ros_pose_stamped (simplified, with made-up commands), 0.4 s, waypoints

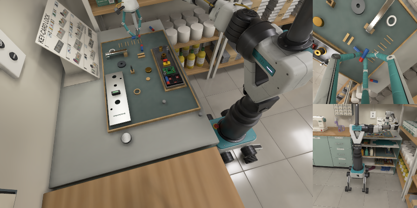R 510 -489 950, 0 -1 -100, 14 -99 1, 12, tips 0 -16 200, 9 7 198, -7 7 199. Base. Camera 553 309 1466, -7 -53 -84, -97 24 -7
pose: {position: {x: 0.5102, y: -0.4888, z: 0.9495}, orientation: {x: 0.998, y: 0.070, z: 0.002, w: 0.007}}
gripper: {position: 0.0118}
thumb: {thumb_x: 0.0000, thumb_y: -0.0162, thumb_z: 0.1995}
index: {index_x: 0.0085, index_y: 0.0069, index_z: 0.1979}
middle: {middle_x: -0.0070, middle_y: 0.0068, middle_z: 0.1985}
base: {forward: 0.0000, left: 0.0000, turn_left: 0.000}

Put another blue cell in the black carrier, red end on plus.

pose: {position: {x: 0.4582, y: -0.3658, z: 0.9503}, orientation: {x: 0.940, y: 0.341, z: -0.002, w: 0.004}}
gripper: {position: 0.0000}
thumb: {thumb_x: 0.0000, thumb_y: -0.0102, thumb_z: 0.1979}
index: {index_x: 0.0067, index_y: 0.0040, index_z: 0.1971}
middle: {middle_x: -0.0044, middle_y: 0.0025, middle_z: 0.1973}
base: {forward: 0.0000, left: -0.0001, turn_left: 0.000}
